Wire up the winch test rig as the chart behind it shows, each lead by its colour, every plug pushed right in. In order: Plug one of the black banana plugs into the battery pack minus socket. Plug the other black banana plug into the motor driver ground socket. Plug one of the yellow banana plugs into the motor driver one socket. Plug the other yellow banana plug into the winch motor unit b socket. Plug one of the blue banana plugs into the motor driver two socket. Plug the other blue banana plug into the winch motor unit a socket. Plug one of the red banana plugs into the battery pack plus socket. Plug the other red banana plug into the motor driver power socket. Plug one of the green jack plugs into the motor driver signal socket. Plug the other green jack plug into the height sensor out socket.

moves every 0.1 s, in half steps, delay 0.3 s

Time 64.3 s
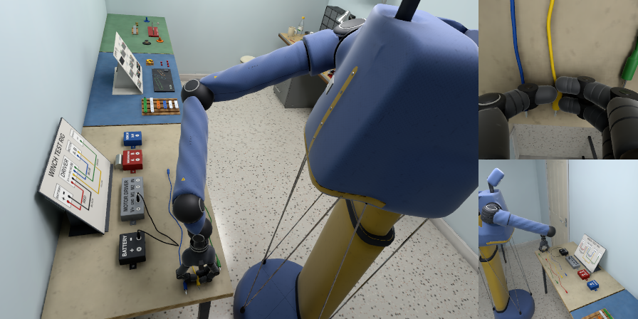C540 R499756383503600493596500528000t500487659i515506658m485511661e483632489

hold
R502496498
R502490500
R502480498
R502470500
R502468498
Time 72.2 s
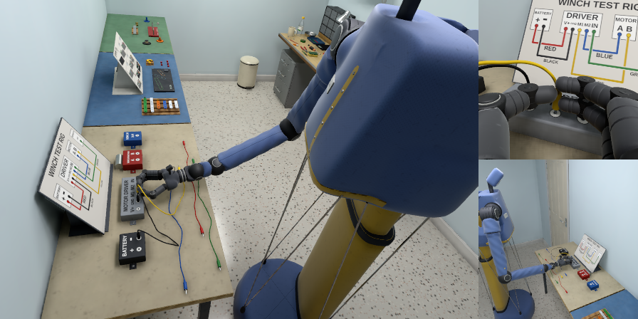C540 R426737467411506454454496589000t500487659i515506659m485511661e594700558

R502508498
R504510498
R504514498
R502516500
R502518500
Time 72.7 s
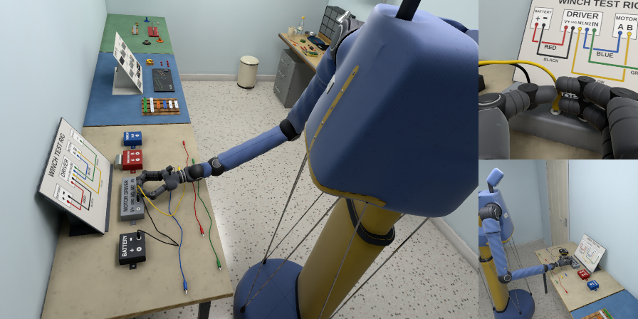C540 R426738467411505454454496589000t500487659i515506659m485511661e594701558

R502518498
R504514500
hold
Rt500517489i500490494m500483491
hold
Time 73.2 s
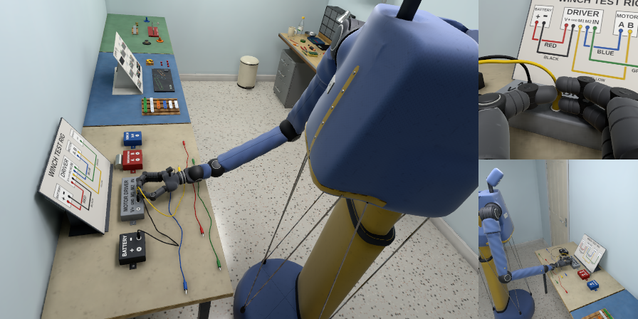C540 R426740467411505455454496589000t500487659i515506659m485511661e593701557

R504512500t500516489m500484491
R504506500t500511492i500496496m500490493
R504502500t500501498i500505500m500500497
Rt500495500i500511501m500506499
R504500500t500494500i500511501m500507499
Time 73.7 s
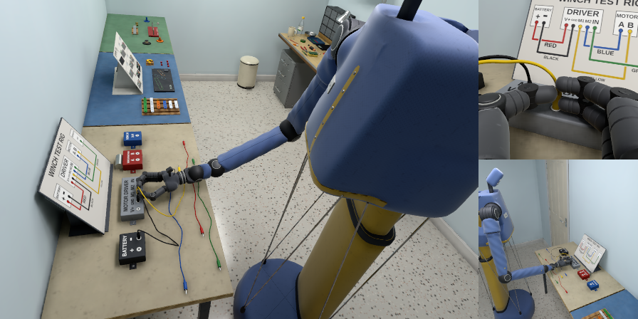C540 R426740467411505455454496589000t500487659i515506659m485511661e593701557

Rt500494500i500509501m500506500
Rt500497500i500504501m500503500
Rt500500499i500501500
Rt500501500i500499500m500499500
hold
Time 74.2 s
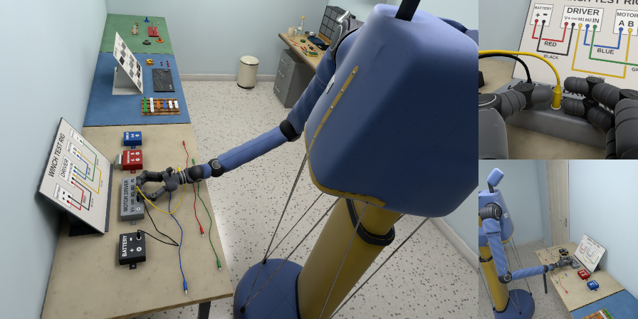C540 R426740467411506455454496589015t500481659i515518660m485518660e594701557

R502498496
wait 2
R506494500t500499500i500501500m500501500
R521482509t500495500i500505500m500505500
R537468520500498500500
R554454533502490498500
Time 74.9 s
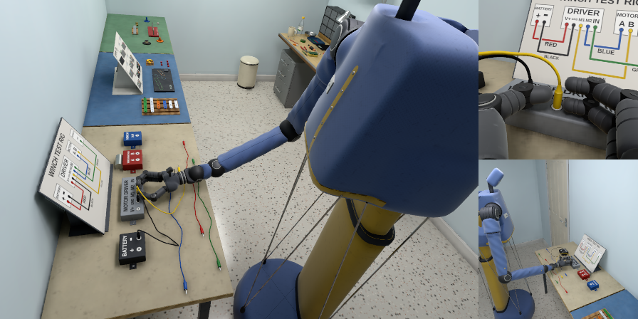C540 R426740467411506454454496589014t500481659i515518660m485517660e594701557

R563448544506482496500
R555456547512468493500e504432622
R541468539517454491500e466414628
R531474542525448488500e434396632
R531478546531446486500
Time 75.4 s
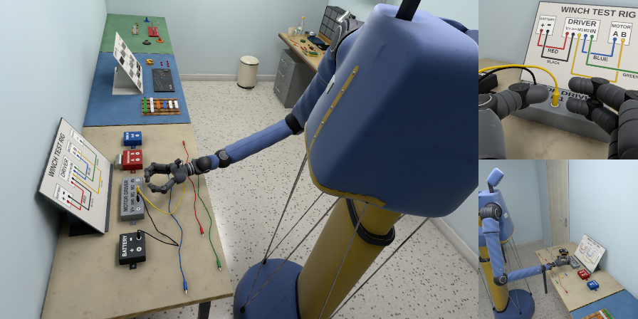C540 R438731474415510448447495585023t500476659i515522660m485522660e602692577

R531482548537446484500
R529484548541450485500
R527488550545454485500
R525492550547456485500
R521494551549460487500
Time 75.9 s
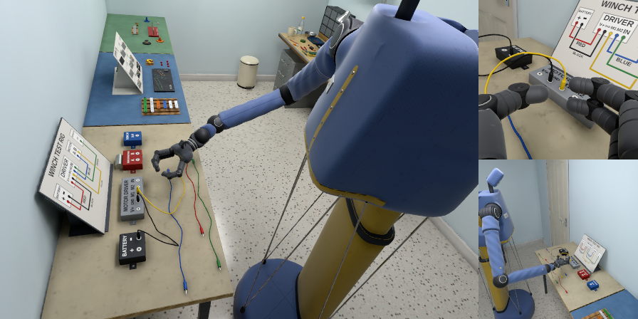C540 R447727486447535423416485552024t500476659i515523660m485522660e584665605

R519498549553462489500
R519502549557464488500
R519506547561468488500
R519510545563470490500
R519516543564474492500e398462468
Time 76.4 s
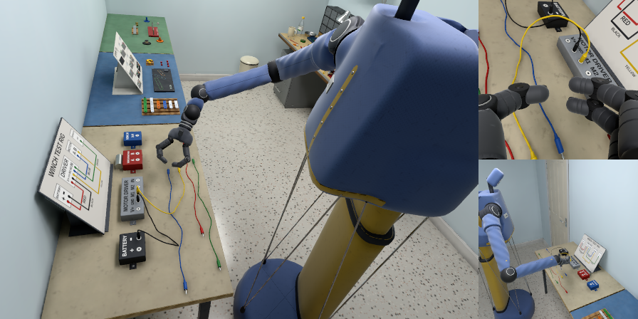C540 R454727500478570432403481513024t500476659i515523660m485522660e563646613

R519522541566476492500
R518532533566478492500
R514542527564482494500e397494430
R509558519552486497500e410484440
R507568514536490498500e427476455
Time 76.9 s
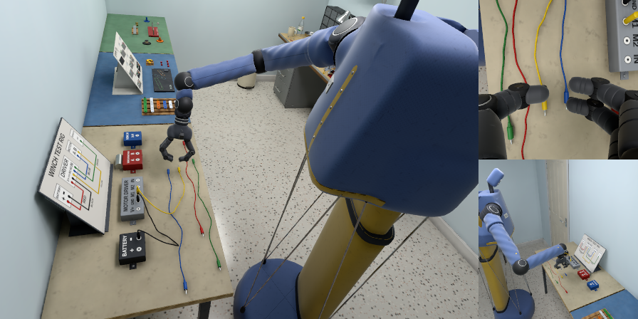C540 R460733513495597475402490481024t500476659i515523660m485522660e540638605

R505562508520496499500e450478473
R502544504e471484486
R502520500502500500500e488490495
hold
hold
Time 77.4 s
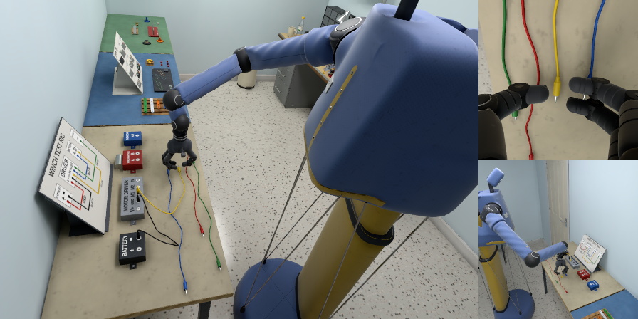C540 R462749518498600507404500471024t500476659i515523660m485522660e524634596

hold
Rt500502500
R502502498500502500500t500504499i500498500m500498500e496494500
R502504498500504500500t500501500i500499500m500500501e492488501
R500506498t500503499i500498499m500498499e492488501
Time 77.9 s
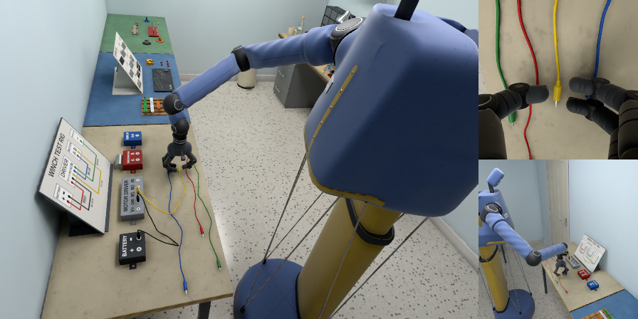C540 R462750518498600507404500471023t500477659i515523660m485522660e524633596

R500506498t500505498i500496498m500496498e494490500
R502508498t500507497i500495498m500495498e498496500
R502508498t500498501i500500501m500500501
R504508498
R502508498
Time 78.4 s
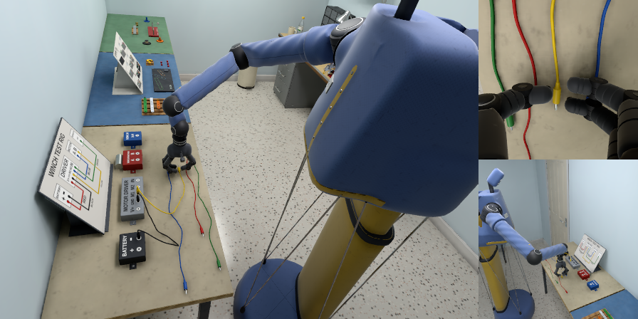C540 R461753518498600507404500473013t500483656i515518658m485518659e522630595

R502508498i500500501
R502508498
R502508498
R502496498
hold
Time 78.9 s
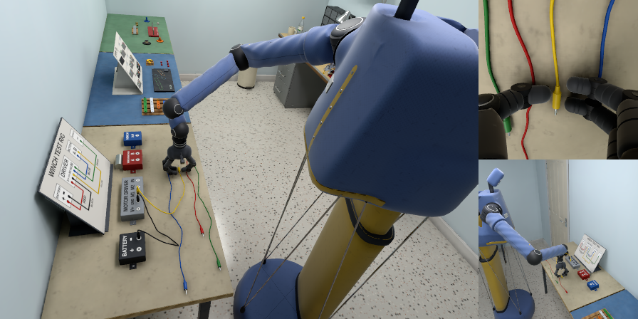C540 R462756518498600507404500473018t500479658i515520660m485519660e522632595

hold
hold
hold
hold
Rt500503500i500497499m500498500
